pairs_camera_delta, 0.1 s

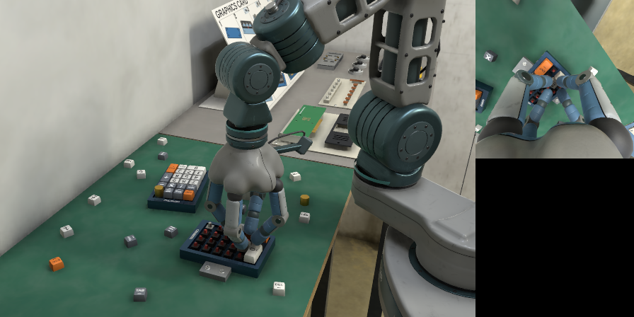R 13 116 811, 0 89 45, -36 42 -83, 18, tips 0 -19 156, 18 0 156, 0 18 156, -19 0 156. Base. Camera 530, 1 -89 -46

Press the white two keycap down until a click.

position x=+11 y=-4 z=-6 rotation rx=-1.8 ry=+2.1 rz=-4.1 grip=+13 thumb thumb_x=+0 thumb_y=-6 thumb_z=+1 index index_x=+8 index_y=+0 index_z=+1 middle middle_x=+0 middle_y=+7 middle_z=+1 ring ring_x=-6 ring_y=+0 ring_z=+1 | base forward=+0 left=+0 turn_left=+0.0
